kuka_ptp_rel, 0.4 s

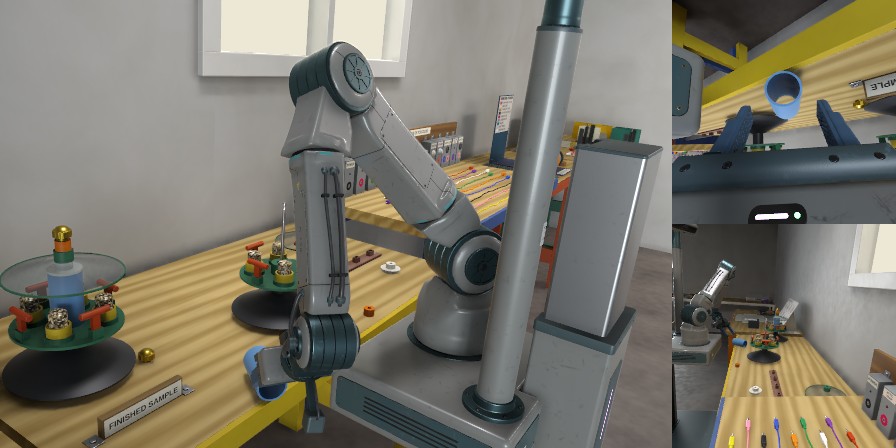R joints -54 40 39 131 -65 76 -4, 216 288 75, 64 -38 -67, 51 86 0, 70. Torso joints 460. Base. Camera -296 884 570, 56 -78 -29, -80 -60 7

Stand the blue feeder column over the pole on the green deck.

PTP_REL {A1 1.35, A2 2.63, A3 -3.58, A4 2.15, A5 -5.94, A6 -3.10, A7 3.24}
